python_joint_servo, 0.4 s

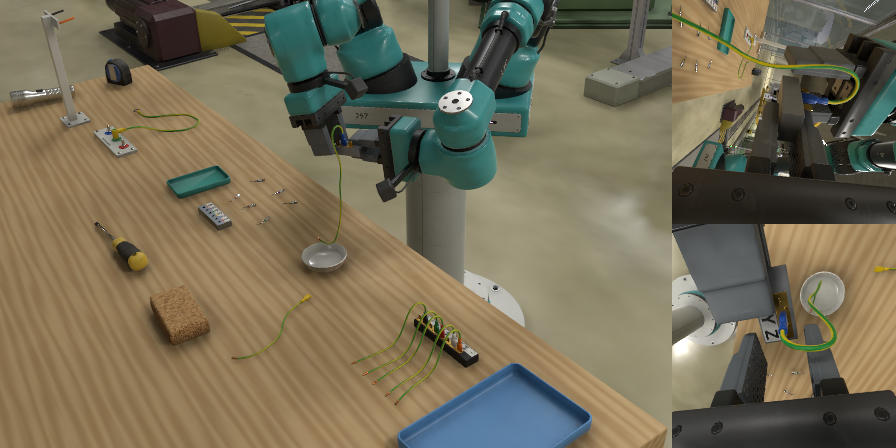R joints -17 51 65 -6 64 -55, 756 -65 1011, 2 26 -97, 96 -26 -5, 36. L joints -5 66 45 64 91 -15, 751 -13 1008, -26 -96 -7, 4 -9 100, 13. Camera 1874 280 1574, -81 -25 -53, -26 96 -6
right.servo_j([-0.301, 0.895, 1.135, -0.104, 1.120, -0.960])
right.gripper.move(0.036)
left.servo_j([-0.095, 1.150, 0.793, 1.119, 1.589, -0.254])
left.gripper.move(0.013)

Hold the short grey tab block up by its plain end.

right.servo_j([-0.254, 0.859, 1.209, -0.121, 1.037, -0.902])
right.gripper.move(0.024)
left.servo_j([-0.067, 1.112, 0.874, 1.197, 1.530, -0.221])
left.gripper.move(0.000)
